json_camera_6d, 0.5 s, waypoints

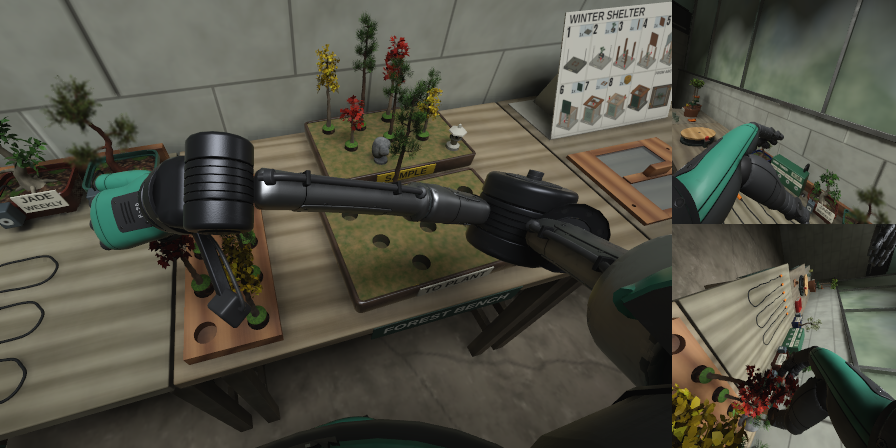R -227 -2 410, -22 -6 97, -95 22 -20, 44, tips 15 16 124, 24 76 125, 7 74 125, -10 40 58, -21 40 53. L -555 52 107, 1 -43 90, 89 42 19, 96, tips 15 12 123, 21 -106 124, 4 -106 125, -13 -107 122, -28 -104 102. Base. Head -17 48. Camera 1382, 1 -63 -78
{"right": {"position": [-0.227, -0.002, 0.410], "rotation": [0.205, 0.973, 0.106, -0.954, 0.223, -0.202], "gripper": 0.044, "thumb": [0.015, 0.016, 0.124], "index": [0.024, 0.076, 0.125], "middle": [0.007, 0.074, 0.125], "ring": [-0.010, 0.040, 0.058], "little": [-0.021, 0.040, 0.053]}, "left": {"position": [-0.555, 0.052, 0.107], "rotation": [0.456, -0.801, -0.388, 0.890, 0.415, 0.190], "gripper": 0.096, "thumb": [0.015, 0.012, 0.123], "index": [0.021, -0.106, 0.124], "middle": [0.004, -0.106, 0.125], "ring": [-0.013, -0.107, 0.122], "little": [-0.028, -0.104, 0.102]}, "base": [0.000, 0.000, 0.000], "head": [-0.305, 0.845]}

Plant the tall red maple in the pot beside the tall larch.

{"right": {"position": [-0.229, -0.050, 0.358], "rotation": [0.205, 0.973, 0.106, -0.953, 0.223, -0.203], "gripper": 0.029, "thumb": [0.016, 0.029, 0.122], "index": [0.024, 0.070, 0.124], "middle": [0.007, 0.067, 0.123], "ring": [-0.011, 0.042, 0.056], "little": [-0.021, 0.042, 0.051]}, "left": {"position": [-0.554, 0.052, 0.107], "rotation": [0.456, -0.801, -0.388, 0.890, 0.415, 0.190], "gripper": 0.096, "thumb": [0.015, 0.012, 0.123], "index": [0.021, -0.106, 0.124], "middle": [0.004, -0.106, 0.125], "ring": [-0.013, -0.107, 0.122], "little": [-0.028, -0.104, 0.102]}, "base": [0.000, 0.000, 0.000], "head": [-0.304, 0.845]}
